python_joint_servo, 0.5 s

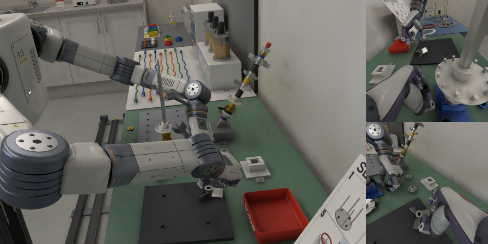R joints 73 54 -93 84 117 -37 -12, 583 -203 63, -23 39 -89, 86 52 1, 14, tips 18 26 107, 18 67 108, 6 43 74, -10 40 66, -21 39 59. L joints 56 21 -69 68 99 -64 -29, 529 -10 15, -42 -15 -89, -34 94 0, 13, tips 18 -27 107, 17 -67 108, 6 -44 74, -10 -40 66, -22 -39 59. Torso joints 653. Camera 491 -976 612, 3 90 -43, 99 -8 -9
right.servo_j([1.272, 0.943, -1.622, 1.473, 2.042, -0.646, -0.212])
right.gripper.move(0.014)
right.move_thumb(0.018, 0.026, 0.107)
right.move_index(0.018, 0.067, 0.108)
right.move_middle(0.006, 0.043, 0.074)
right.move_ring(-0.010, 0.040, 0.066)
right.move_little(-0.021, 0.039, 0.059)
left.servo_j([0.984, 0.361, -1.205, 1.191, 1.735, -1.123, -0.508])
left.gripper.move(0.013)
left.move_thumb(0.018, -0.027, 0.107)
left.move_index(0.017, -0.067, 0.108)
left.move_middle(0.006, -0.044, 0.074)
left.move_ring(-0.010, -0.040, 0.066)
left.move_little(-0.022, -0.039, 0.059)
torso.move(0.653)

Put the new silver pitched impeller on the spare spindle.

right.move_middle(0.006, 0.043, 0.073)
right.move_ring(-0.010, 0.041, 0.066)
left.gripper.move(0.006)
left.move_thumb(0.018, -0.030, 0.106)
left.move_index(0.018, -0.061, 0.107)
left.move_little(-0.021, -0.040, 0.059)
